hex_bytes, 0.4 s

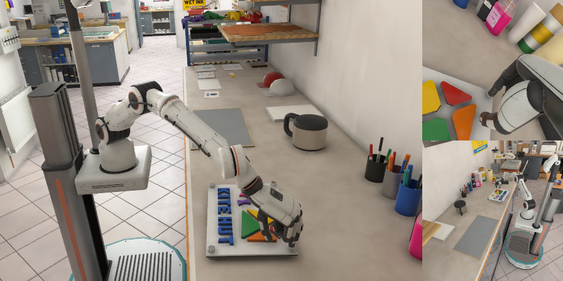R 179 702 785, 2 100 -1, 97 -2 -26, 26, tips 21 34 177, 22 99 178, 9 64 101, -14 58 88, -30 56 82. Base. Camera 764, -2 43 90, 100 4 0

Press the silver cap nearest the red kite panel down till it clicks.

7FE7F18E1800800800CED8008008008008008008047ED8278017FB8337F97FF80C800800800
